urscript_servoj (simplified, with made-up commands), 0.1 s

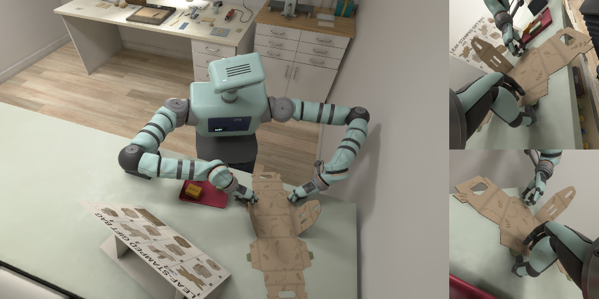R joints 108 53 -83 117 85 -46 43, 480 39 7, 5 10 -99, 38 92 11, 15, tips 13 19 93, 14 56 91, 6 37 62. L joints 69 94 -51 116 139 -57 -29, 488 237 8, 3 -10 -99, -29 95 -11, 13, tips 13 -21 92, 15 -56 91, 5 -37 63. Torso joints 116. Base. Camera 941 -102 872, -65 7 -76, 8 100 2
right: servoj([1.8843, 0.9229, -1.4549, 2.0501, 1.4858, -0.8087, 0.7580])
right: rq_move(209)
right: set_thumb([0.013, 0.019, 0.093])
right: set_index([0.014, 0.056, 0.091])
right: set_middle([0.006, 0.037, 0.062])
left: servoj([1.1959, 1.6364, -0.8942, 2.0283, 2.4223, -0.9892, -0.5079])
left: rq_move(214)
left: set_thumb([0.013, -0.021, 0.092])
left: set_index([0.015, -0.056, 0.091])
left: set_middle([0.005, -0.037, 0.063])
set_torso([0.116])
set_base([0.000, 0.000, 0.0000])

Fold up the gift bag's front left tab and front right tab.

right: servoj([1.8783, 0.9090, -1.4449, 2.0442, 1.4565, -0.7983, 0.7760])
right: rq_move(230)
right: set_thumb([0.015, 0.026, 0.089])
right: set_index([0.015, 0.056, 0.092])
left: servoj([1.1921, 1.6278, -0.8900, 2.0346, 2.4148, -0.9609, -0.5035])
left: rq_move(224)
left: set_thumb([0.016, -0.024, 0.090])
left: set_middle([0.005, -0.037, 0.062])
set_base([0.000, 0.000, 0.0004])
